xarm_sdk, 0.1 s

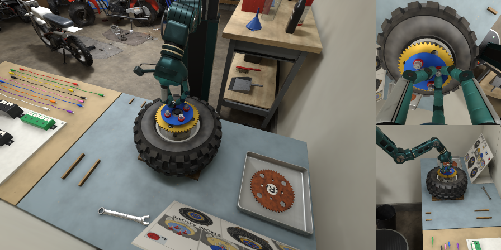R 596 37 218, 0 0 -100, -97 24 0, 12, tips 0 -14 153, 12 7 154, -13 7 153. Base. Camera 1009 177 615, -62 -13 -77, -22 98 1
arm.set_servo_cartesian([596.3, 37.1, 217.7, 179.9, 0.3, -104.1])
arm.set_gripper_position(68)
arm.move_thumb(0.0, -13.5, 153.2)
arm.move_index(12.3, 7.1, 153.5)
arm.move_middle(-12.9, 7.5, 152.8)
base.move(0.0, 0.0, 0.0)

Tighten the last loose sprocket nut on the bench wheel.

arm.set_servo_cartesian([595.5, 37.7, 216.6, 179.8, -0.2, -127.1])
arm.set_gripper_position(0)
arm.move_thumb(0.0, 3.4, 143.3)
arm.move_index(-8.7, -4.9, 138.5)
arm.move_middle(10.1, -5.5, 137.8)
